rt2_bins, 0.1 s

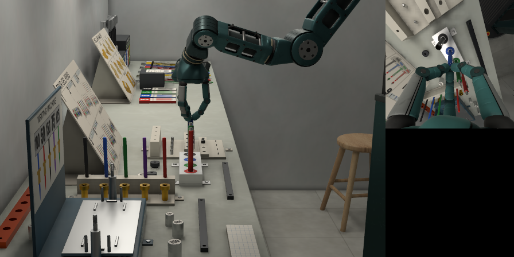R 278 447 160, 0 0 -100, -100 -8 0, 4, tips 0 -9 152, 10 6 152, -9 5 152. Base. Camera -1227 1226 564, 86 -45 -25, -46 -89 1

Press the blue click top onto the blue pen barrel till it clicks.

0 128 128 128 128 128 128 255 128 128 128 128 128 128 128 128 128 128 128 128
